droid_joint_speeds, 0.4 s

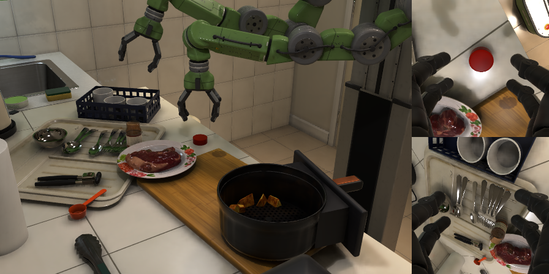R joints 20 20 76 23 141 117 -34, 653 -411 230, 38 -14 -91, -82 41 -41, 82, tips 18 -49 146, 18 49 147, -18 49 147, -18 -49 147. L joints -40 47 28 25 137 124 140, 543 -193 90, 0 0 -100, -80 60 0, 71, tips 18 44 147, 18 -44 147, -18 -44 147, -18 44 147. Torso joints 762. Camera 1182 883 622, -47 -77 -44, -85 53 -1

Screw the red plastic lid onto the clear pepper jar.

[-0.01, 0.00, 0.03, -0.06, 0.03, -0.04, -0.43, 0.35, 0.000, 0.000, 0.000, 0.000, 0.000, 0.000, 0.000, 0.000, 0.000, 0.000, 0.000, 0.000, 0.02, -0.04, -0.08, 0.05, 0.06, -0.11, 0.04, 0.52, 0.000, -0.013, 0.000, 0.000, 0.012, -0.001, 0.000, 0.012, -0.001, 0.000, -0.012, -0.001, 0.000]
